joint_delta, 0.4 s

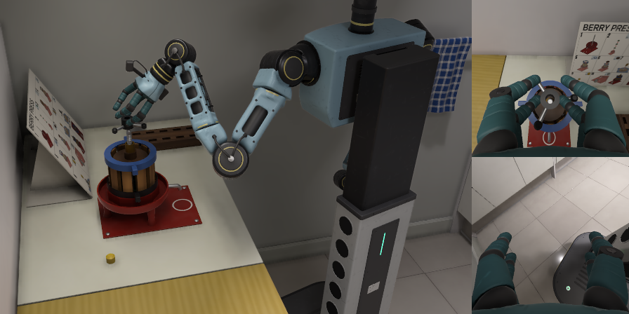R joints 27 14 -125 58 -112 66 133, 43 -235 602, -51 -47 -72, -56 82 -13, 112, tips 19 -66 131, 19 66 131, -19 66 131, -19 -66 131. L joints -21 38 60 137 18 -114 134, 261 605 1147, 18 68 -71, 97 -26 1, 29, tips 18 23 131, 19 -23 131, -19 -22 131, -19 21 131. Torso joints 788. Base. Camera -1047 1082 1857, 72 -46 -52, -52 -85 3

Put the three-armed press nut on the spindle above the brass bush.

Rr500500500 L485474495513490526496501t500500500i500500500m500517494r500483494 B500500500
